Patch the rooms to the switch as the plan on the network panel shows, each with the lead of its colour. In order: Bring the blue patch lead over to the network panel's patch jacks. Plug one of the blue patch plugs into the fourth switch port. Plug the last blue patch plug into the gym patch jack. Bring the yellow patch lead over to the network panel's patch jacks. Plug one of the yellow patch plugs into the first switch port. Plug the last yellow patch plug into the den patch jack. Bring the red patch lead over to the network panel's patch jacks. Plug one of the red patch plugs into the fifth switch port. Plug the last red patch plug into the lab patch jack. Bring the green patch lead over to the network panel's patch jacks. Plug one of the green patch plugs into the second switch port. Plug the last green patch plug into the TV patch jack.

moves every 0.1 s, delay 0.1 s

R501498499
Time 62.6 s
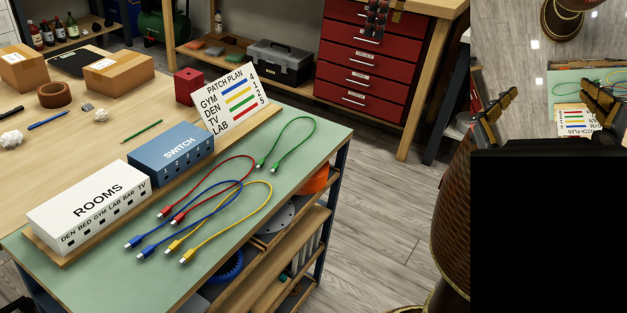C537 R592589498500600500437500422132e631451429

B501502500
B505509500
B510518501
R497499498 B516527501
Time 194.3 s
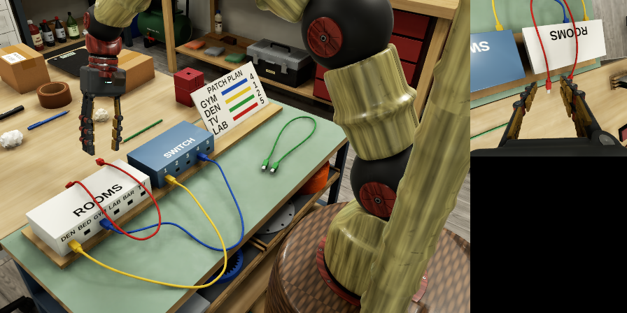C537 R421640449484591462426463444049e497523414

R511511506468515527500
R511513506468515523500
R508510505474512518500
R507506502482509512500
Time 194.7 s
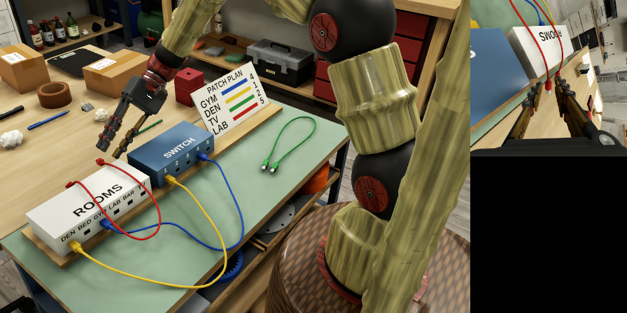C537 R425645452447556437438423484029e507533430

R503501500491505506500
hold
hold
hold
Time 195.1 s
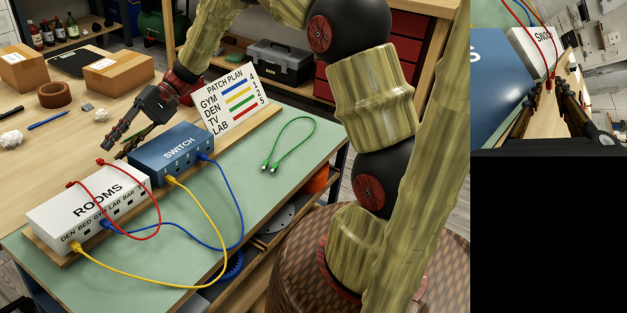C537 R426646452439544434444417497029e509541437

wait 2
R500499498
hold
R500498498
hold
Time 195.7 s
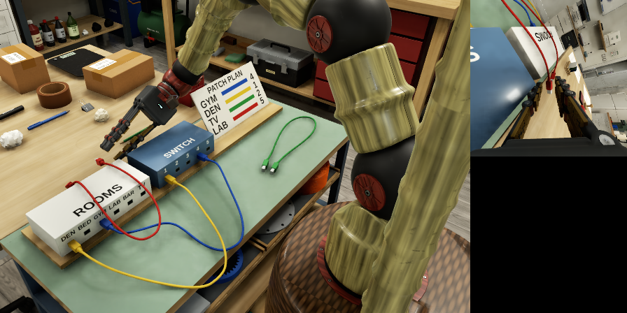C537 R426647452439544434444417496029e509541436

hold
hold
R499499496501502501500
R497500492502504501500
R495501487504506500500
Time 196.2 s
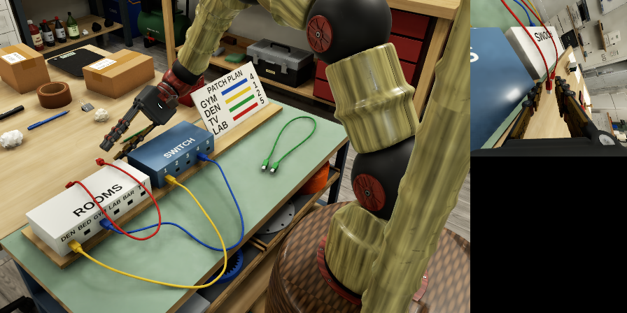C537 R426647452438544435444417497029e509540436

R492503486504508500500
R491504486503506500500
R492506487
R493507489
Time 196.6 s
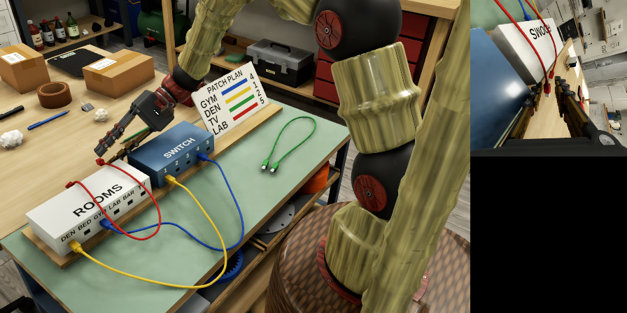C537 R422648448432547443445417498029e509536431

R496506491500501500471
R498503493
hold
hold
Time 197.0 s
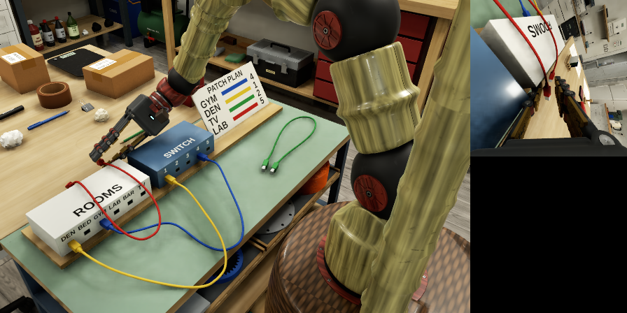C537 R420649446433548444444417497028e508536430

hold
hold
hold
hold
